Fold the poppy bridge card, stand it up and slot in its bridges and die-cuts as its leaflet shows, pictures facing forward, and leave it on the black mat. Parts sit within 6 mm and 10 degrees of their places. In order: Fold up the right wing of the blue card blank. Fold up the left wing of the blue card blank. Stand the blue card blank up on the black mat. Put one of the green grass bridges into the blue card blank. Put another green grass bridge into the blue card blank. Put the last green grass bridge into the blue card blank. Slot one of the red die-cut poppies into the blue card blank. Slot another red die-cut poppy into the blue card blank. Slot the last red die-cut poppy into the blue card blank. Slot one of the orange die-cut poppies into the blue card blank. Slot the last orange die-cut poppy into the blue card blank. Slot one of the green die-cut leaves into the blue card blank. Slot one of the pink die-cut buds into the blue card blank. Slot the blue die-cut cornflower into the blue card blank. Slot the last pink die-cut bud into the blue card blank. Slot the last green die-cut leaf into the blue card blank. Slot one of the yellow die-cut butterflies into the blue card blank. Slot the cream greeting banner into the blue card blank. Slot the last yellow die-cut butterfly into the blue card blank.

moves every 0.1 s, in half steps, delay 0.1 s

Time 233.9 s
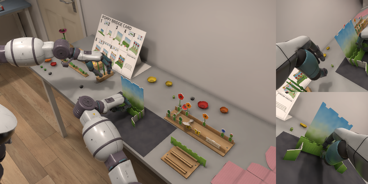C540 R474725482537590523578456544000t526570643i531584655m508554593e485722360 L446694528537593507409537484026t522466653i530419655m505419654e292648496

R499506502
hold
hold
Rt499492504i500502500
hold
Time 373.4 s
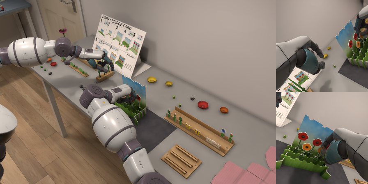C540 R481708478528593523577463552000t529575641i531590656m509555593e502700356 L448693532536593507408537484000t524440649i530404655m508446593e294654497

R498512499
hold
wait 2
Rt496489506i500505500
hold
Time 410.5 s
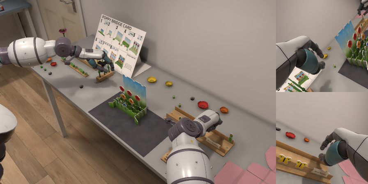C540 R575709432536589526573455552000t524559650i530596654m509555593e523676289 L448693532536593507408537484000t524440649i530404655m508446593e294654497

R590514467
R572514474
R541510486
hold
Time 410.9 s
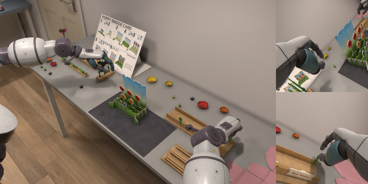C540 R593712425536589527572455552000t524559650i530596654m509555593e522675285 L448693532536593507408537484000t524440649i530404655m508446593e294655497

R500500500
R500500500498500499500
R500500500
hold
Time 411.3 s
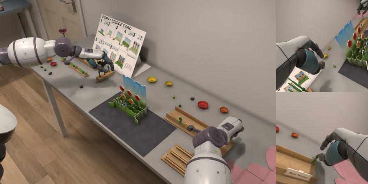C540 R593712425537589526572455553000t524559650i530596654m509555593e522676285 L447693532536593507408537484000t524440649i530404655m508446593e294655497

hold
hold
hold
R499500502
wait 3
R500516497
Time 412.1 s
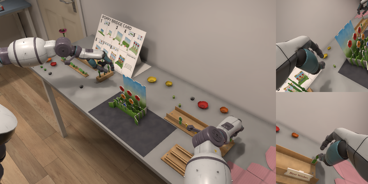C540 R593712425537589526572455553000t524559650i530596654m509555593e522676286 L448693532536593507408537484000t524440649i530404655m508446593e294655497

R498532496
R500538497
R501532498e497512498
R500520500e498504499
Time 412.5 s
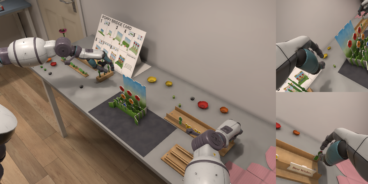C540 R593719424537589526572455553000t524559650i530596654m509555593e522679285 L448693532536593507408537484000t524440649i530404655m508446593e294654497

hold
hold
hold
Rt502511495i500497501
hold
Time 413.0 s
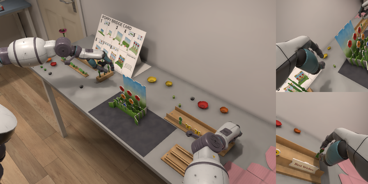C540 R593720424537589526572455553000t524560649i530596654m509555593e522679285 L448693532536593507408537484000t524440649i530404655m508446593e294654497

Rt502511495
Rt502508495i501497501
Rt501506495i500496500
Rt501505496i500496500
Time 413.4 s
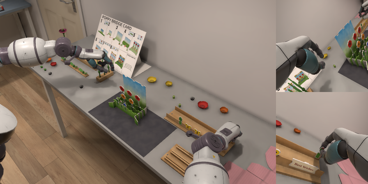C540 R593720424537589526572455553000t527573643i530592656m509555593e522679285 L448693532536593507408537484000t524440649i530404655m508446593e294654497

Rt502507495i500495500
Rt502509494i500495500
hold
Rt501507496
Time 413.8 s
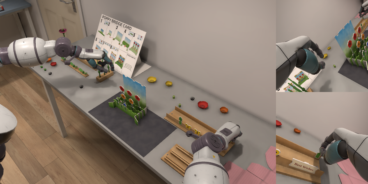C540 R593720424537589526572455553000t528576640i530590656m509555593e522679285 L448693532536593507408537484000t524440649i530404655m508446593e294654497

Rt500504498
hold
R502498501t500504499
R501480498
R495460496
R471446496
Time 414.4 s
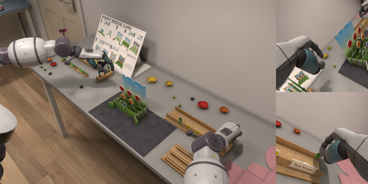C540 R593718424537589526572455553000t528576641i530590656m509555593e522678285 L448693532536593507408537484000t524440649i530404655m508446593e294654497

R442446497e502476481
R417464510501500498500e502486491
R402488527e501502508
R398504536500498500500e500514520
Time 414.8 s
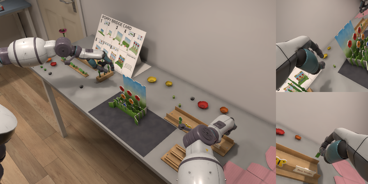C540 R582708424538589527572454552000t528577641i530590656m509555593e522674282 L447693532536593507408537484000t524440649i530404655m508446593e294655497

R398504539500498500500e501514528
R397502537e502512534
R396500535501500498500e501514538
R396498535e500512543
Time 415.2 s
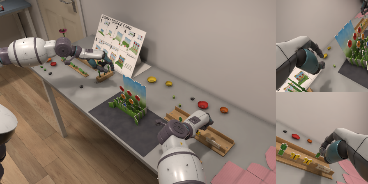C540 R560708432538588528571453552000t528577641i530590656m509555593e522677287 L448693532536593507408537484000t524440649i530404655m508446593e294655497

R399502534e501514546
R399502534500498500500e499512554
R398502536e498512559
R398500536501500498500e496512565
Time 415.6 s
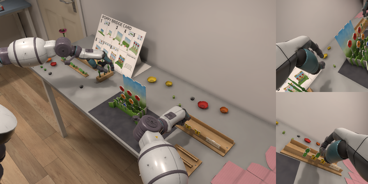C540 R537708440539587529570451552000t528577641i530590656m509555593e522681297 L448693532536593507408537484000t524440649i530404655m508446593e294654497

R399500534e494512571
R399500534e492512574
R400500537498498499500e488510579
R401500535500498497500e484512581
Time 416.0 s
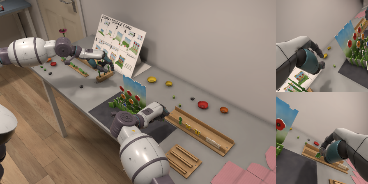C540 R515708448539587530570450552000t528577641i530590656m509555593e521684312 L448693532536593507408537484000t524440649i530404655m508446593e294655497

R399500534e480514583
R396500535e477512588
R400500537501500498500e471510591
R405504543e467512590
